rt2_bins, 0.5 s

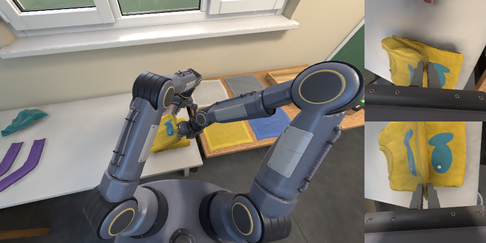R 387 31 116, 10 48 -87, 24 -86 -44, 8. L 527 72 115, -22 39 -89, 24 -87 -44, 8. Base. Head 3 55. Camera 45 3 727, 57 3 -82, 5 -100 0

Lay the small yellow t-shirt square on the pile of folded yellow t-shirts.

0 132 113 111 139 131 127 238 133 112 112 140 131 127 237 128 128 128 128 128
